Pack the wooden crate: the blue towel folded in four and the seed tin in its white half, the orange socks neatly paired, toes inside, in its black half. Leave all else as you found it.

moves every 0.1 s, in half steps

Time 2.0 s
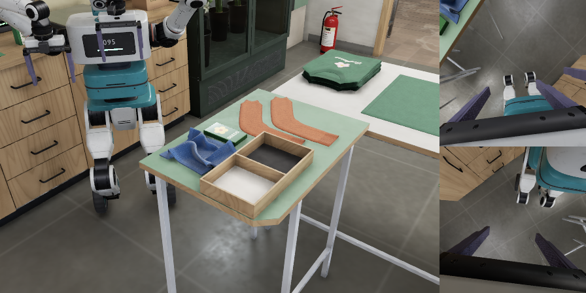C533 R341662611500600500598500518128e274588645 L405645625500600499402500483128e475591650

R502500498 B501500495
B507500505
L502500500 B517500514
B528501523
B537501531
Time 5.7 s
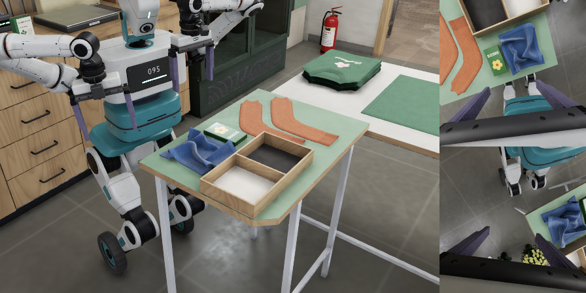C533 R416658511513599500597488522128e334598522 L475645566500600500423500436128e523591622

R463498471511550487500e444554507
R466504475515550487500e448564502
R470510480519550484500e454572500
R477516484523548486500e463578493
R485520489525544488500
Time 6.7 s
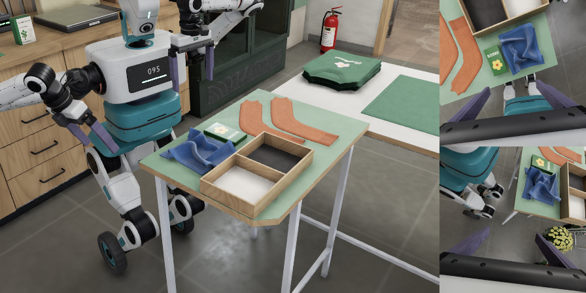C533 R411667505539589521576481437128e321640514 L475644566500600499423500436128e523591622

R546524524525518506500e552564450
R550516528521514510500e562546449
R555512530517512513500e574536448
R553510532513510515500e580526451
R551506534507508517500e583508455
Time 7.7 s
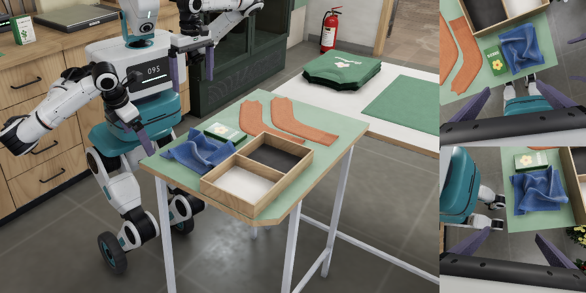C533 R436672521518595526560511421128e362647491 L475645566500600500423500436128e523591622

R523496516483508517500e565460489
R519496512481508516500e556460493
R515498509481508514500e550462498
R512498505483508511500e540464501
R510496503485508509500e534464503
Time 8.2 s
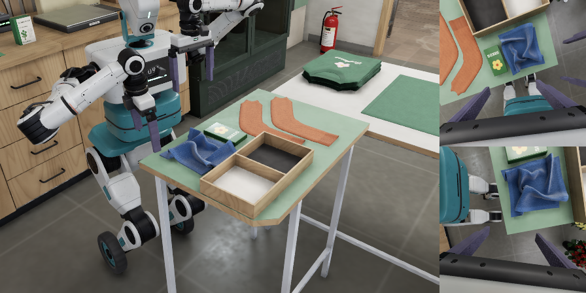C533 R441671524504599509552506415128e377637489 L475645566500600500423500436128e523591622

R508496503487508507500e530472503
R504498502490506505500e518482502
R502498500492502503500
R502498500
hold
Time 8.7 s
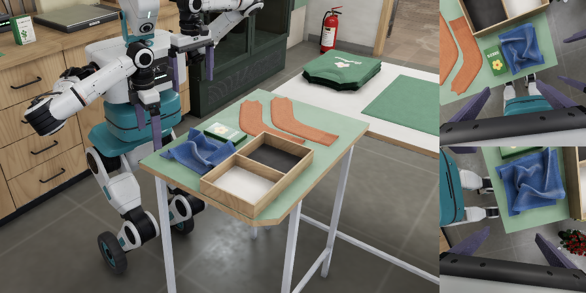C533 R442670525500600500549500413128e382632490 L475645566500600500423500436128e523591622

hold
R507506509501490494475e492496501 L500508500498486500494
R518514521503476488460e482492499 L500518500496472500482
R527522534504462482460e476488500 L498526500496458502500
R531526540504456478460e480504498 L498532498494448502470
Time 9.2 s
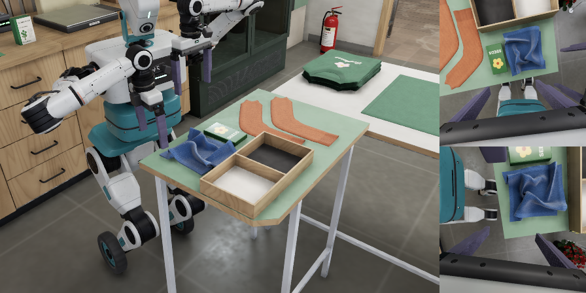C533 R446673529508600502562497422128e379630490 L475648566500600497437498422116e524590624

R527522534504462480500e486514497 L498536498494442502500
R518514525503472484500e490518497 L498536498494442504489
R509506511501486492460 L498536498494442504500
R502502504502496498460 L498536498492442505488
R500500500500500500460 L498536498493442507500
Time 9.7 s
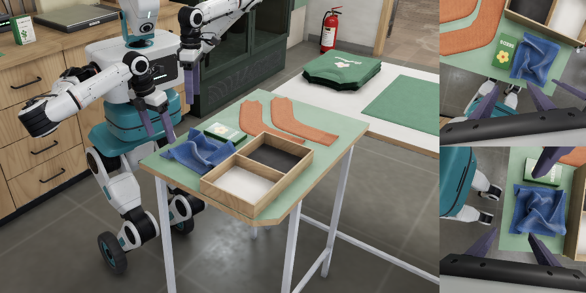C533 R450677534519598507577490437088e378633490 L474658566500600491487491401075e523588629

R500500500500500500460 L498538498495442508488e493490517
R500500500500500500460 L498538498495442508500
R500500500500500500476 L496536498495442508488
L498534498495442508500
L498536498495442510489e485486511
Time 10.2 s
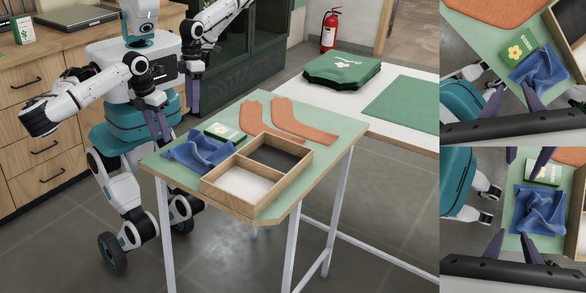C533 R450677534519598507577490437034e378633490 L474668565498599485541487410051e521586632

L498536498495442510500
L498534500495446510495
L498526500495456508500
L498518498497470506500
L500510498498484502500
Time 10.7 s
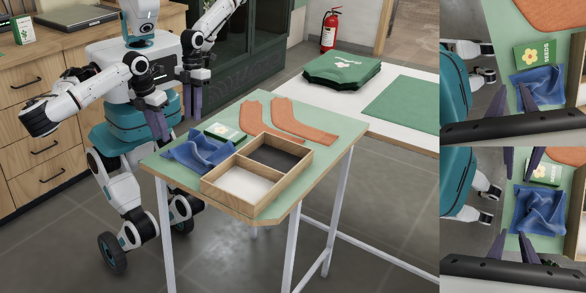C533 R450677534519598507577490437034e378633490 L473676565497598480577489437035e517582634

hold
L500500502500500500500
hold
R500502500 L500502500
R500518500 L498518500
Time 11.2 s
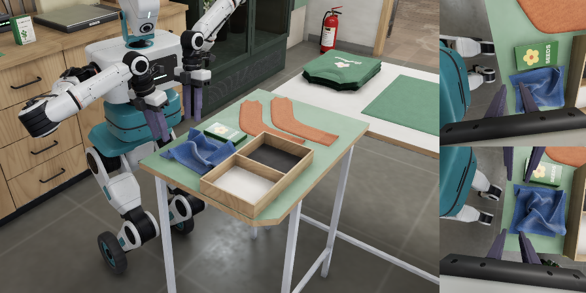C533 R450677534519598507577490437034e378633490 L473677565497598480578489439035e517582634

R498536500 L498536502
R498552500 L498552502
R500558500 L498558502e491498469
R500548500 L498546502e490498473
R498532500 L498530502e493500483
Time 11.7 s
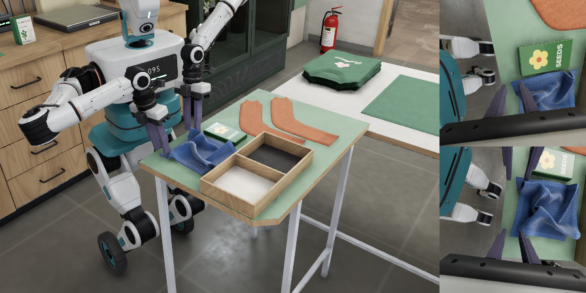C533 R450689534519598507577490437034e376639489 L473689566497598480578489438035e515582627

R500522500 L500522500e495500486
R500516500 L500518500e495500488
R500510500 Le498500494
R500512500
hold
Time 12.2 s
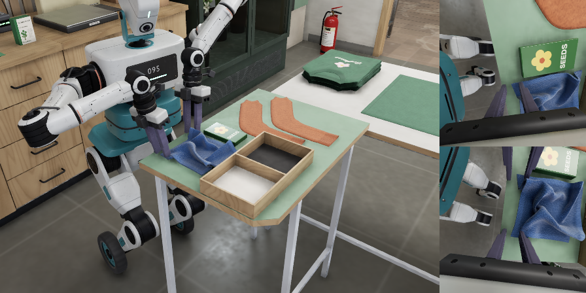C533 R450692534519598507577490437034e376641489 L473692566497598480578490438034e515582625

hold
R500510500
R500508500500500500466 L502506498500500500466
hold
R500506500
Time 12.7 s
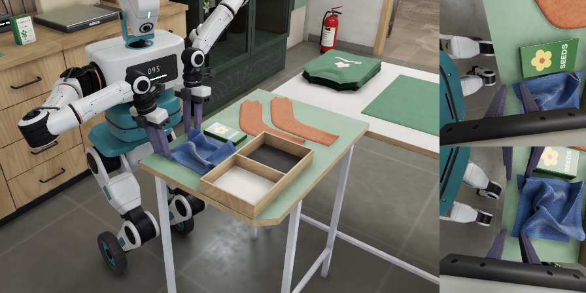C533 R449692535518598507577490437025e376641489 L473692566497598481578490438035e516583625

L500506500
L502506498
hold
hold
hold
hold
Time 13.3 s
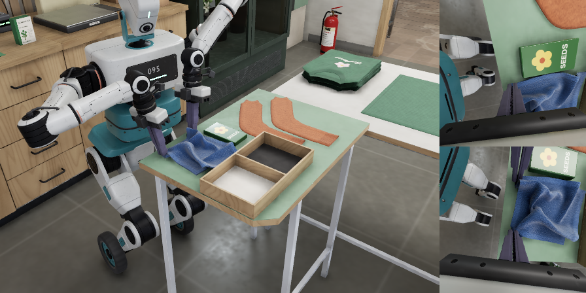C533 R450691534520598507577489437003e375641489 L473692566497598480578490438003e515583625

R496486498 L502484502
R494462495 L502458502
R487436487504500500500 L500432498498500504500
R478416480508500499500 L496416496497500506500
R472402474510500499500 L494402497497502508500e514502551
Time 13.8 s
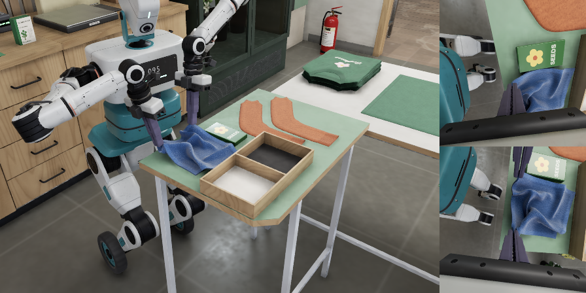C533 R447679532520598510577491437003e371636489 L473679565495597478578491439002e519583634

R468396473510500499500 L492394495499502510500e508500546
R468392475510498499500 L492392495499500510500
R472392474510498499500 L494394497497500510500
R476396478510498499500e493456511 L498398500497502510500
R480402482508500499500e489444515 L500402502497502510500e515514513
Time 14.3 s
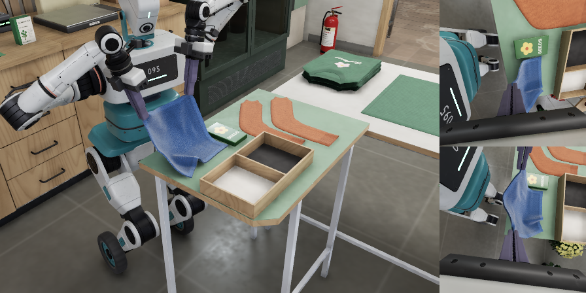C533 R439650525521596520578496437003e365627492 L471650565485596476578496438002e521584645

R485404485508500499500e492436519 L504402506497500508500
R491408489508500499500e500438520 L507406507497500508500
R495424492508500499500e502448520 L505424508499502508500
R496446496e501462516 L504448506
R498472496502500500500e499476510 L502472500500500502500
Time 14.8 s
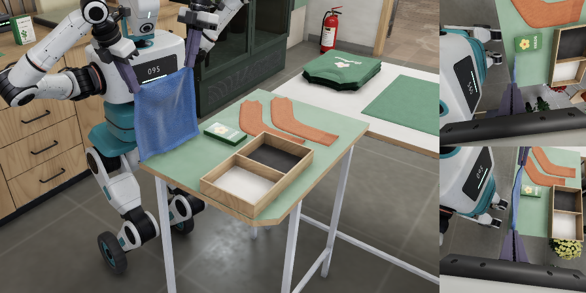C533 R436627522522594526577500437003e364612497 L472627566478594474578500437002e521585647

R500496498 L500494498
R508520495 L506518496
R513536489e494512497 L515538489
R526548480e500516494 L526550480
R538552471e511520489 L536554471
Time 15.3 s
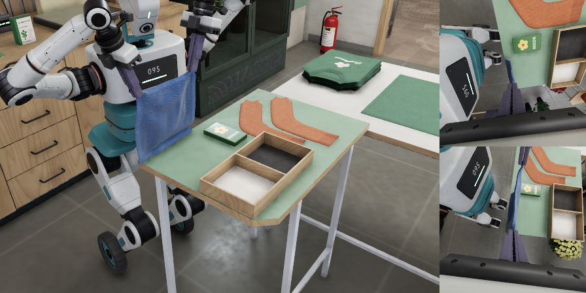C533 R439633520522594526578500437003e364613496 L475633564478594474578501437002e524587646

R547556462e521520488 L547556462
R552556456 L553556457
R556554455 L556554455
R558550455 L558550453
R558548453 L558548453
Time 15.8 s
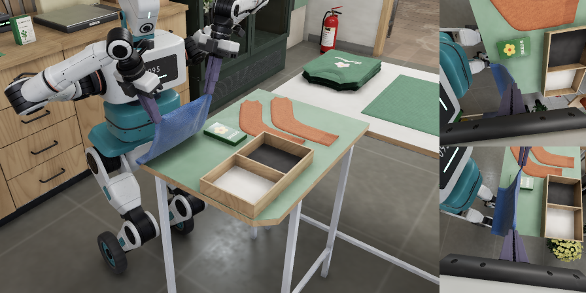C533 R454648508521594527578500437003e372619493 L489648552478594474578501437002e530594640

R558548451 L558548453
R560546451 L560546453e514520471
R560542453 L558542453e510518471
R549534460 L549534460
R536524471 L538526471
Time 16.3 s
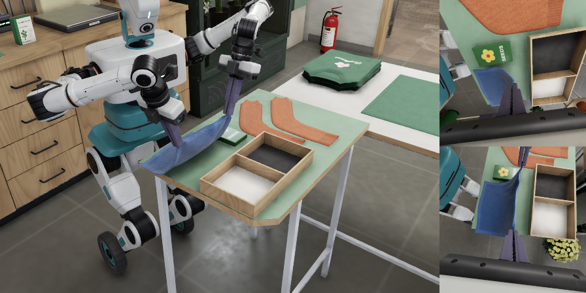C533 R469659495521594527578500437003e386623492 L505659540478594474578501437002e534600631

R519512484 L519512484
R506504496
hold
hold
hold
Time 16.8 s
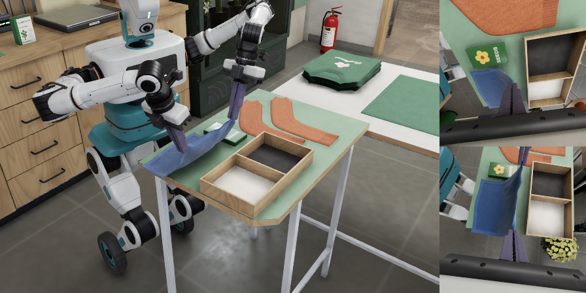C533 R471661493522594526578500437003e388623492 L507661538478594474578501437002e534601629

L500500500
hold
hold
hold
hold
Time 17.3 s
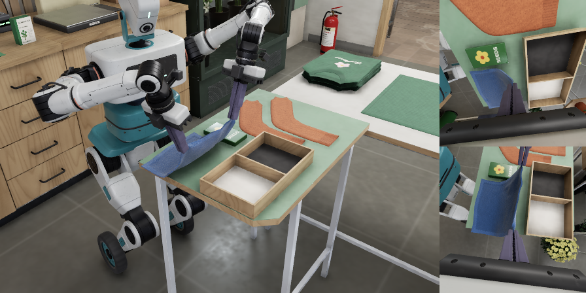C533 R471661493522594526578500437003e388623492 L507661538478594474578501437002e534601629

hold
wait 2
R481506514 L479506514
R460514529 L456514530
R443518541e433510494 L437518543
R436522545e427512496 L430522550
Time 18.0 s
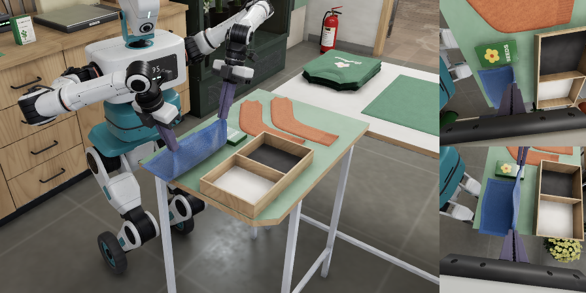C533 R462664500522594526577499437003e379625491 L497664545479594474578500437002e534600633

R434528548e428516500 L430528552
R436534545 L432534550500500502500
R443540543 L439542543e495492514
R451544538 L449546538
R457550534 L457550534
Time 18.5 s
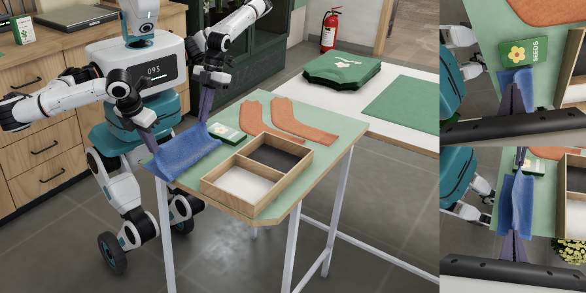C533 R447675512522594526577499437003e361630492 L481675557478594473578500437002e533598639

R462552529 L462552529
R472550522 L470550523
R479544516 L479544516
R487538509 L487538511
R489534507500500500529 L491532509500500500530
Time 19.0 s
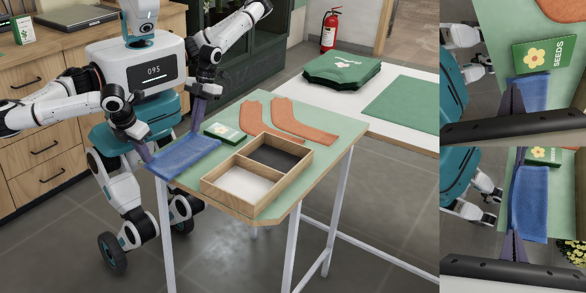C533 R440687517522594526578500437003e352636494 L474687562478594473578501437002e533598636

R494518504 L494518504
R496504502
hold
hold
hold
